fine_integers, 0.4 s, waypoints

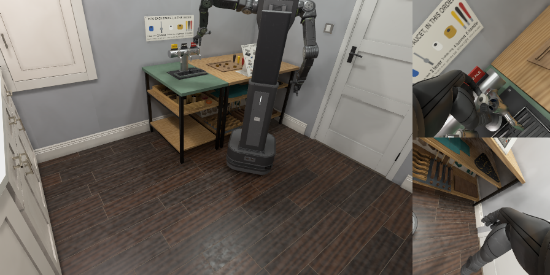R 163 -300 721, -7 -18 -98, 99 13 -10, 81, tips 13 -10 103, 18 89 104, 3 90 105, -11 90 102, -24 88 86. L 279 647 1013, 3 2 -100, -71 -70 -4, 9, tips 14 -24 90, 15 -53 92, 5 -37 57, -9 -35 51, -18 -34 45. Base. Camera -1979 40 1515, 82 17 -55, 24 -97 5
16322,-30032,72103,20099,23088,-2857,8060,1265,-1045,10327,1770,8905,10425,335,8966,10526,-1050,8997,10215,-2363,8789,8573,27901,64681,101257,-28717,11981,-367,857,1401,-2382,9049,1470,-5270,9193,546,-3728,5656,-864,-3495,5084,-1827,-3427,4544,0,0,0

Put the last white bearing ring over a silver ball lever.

16324,-30020,72105,20103,23089,-2847,8060,1252,-1034,10329,1776,8898,10428,330,8961,10529,-1056,8989,10218,-2367,8783,8577,27951,64576,100441,-28714,11974,-368,561,1401,-2502,8959,1510,-4947,9066,549,-3746,5601,-869,-3497,5102,-1747,-3414,4477,11,-16,-1
